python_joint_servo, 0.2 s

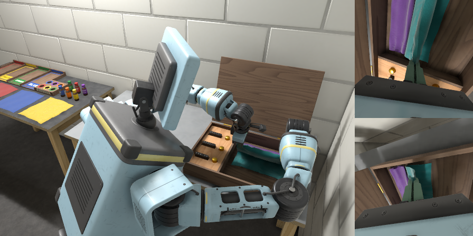R joints 121 37 -81 76 85 -82 -81, 667 -229 120, 25 15 -96, -83 -47 -29, 2. L joints 133 -3 -98 72 -91 89 14, 565 -51 121, 24 14 -96, -83 -48 -28, 2. Torso joints 343. Base. Camera -142 -670 891, 43 71 -56, 84 -53 -3
right.servo_j([2.106, 0.641, -1.406, 1.324, 1.481, -1.427, -1.412])
right.gripper.move(0.002)
left.servo_j([2.329, -0.051, -1.719, 1.253, -1.594, 1.556, 0.241])
left.gripper.move(0.002)
torso.move(0.343)
base.move(0.000, 0.000, 0.000)

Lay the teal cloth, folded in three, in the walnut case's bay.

right.servo_j([2.084, 0.682, -1.406, 1.386, 1.472, -1.415, -1.390])
right.gripper.move(0.000)
left.servo_j([2.316, -0.060, -1.725, 1.285, -1.603, 1.547, 0.282])
left.gripper.move(0.000)
